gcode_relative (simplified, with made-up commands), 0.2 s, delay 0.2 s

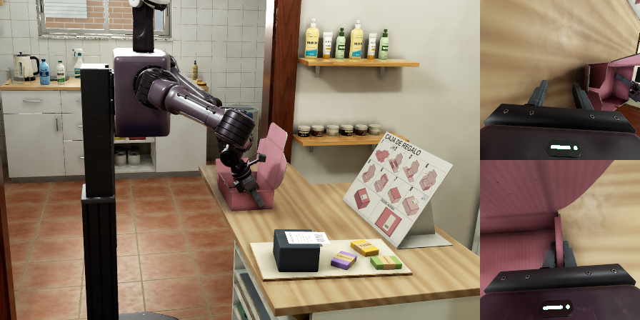R 440 -148 901, 51 0 -86, 1 -100 1, 12. L 441 216 925, 25 -56 -79, -6 -82 57, 49. Base. Camera -73 -1846 1583, 24 93 -29, 97 -24 4

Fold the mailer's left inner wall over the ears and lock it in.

T1 G91 G1 X0.0 Y0.0 Z0.0 A0.0 B0.0 C0.0 S11.4
T2 G91 G1 X6.9 Y-21.4 Z15.6 A0.0 B-1.4 C-0.5 S49.0
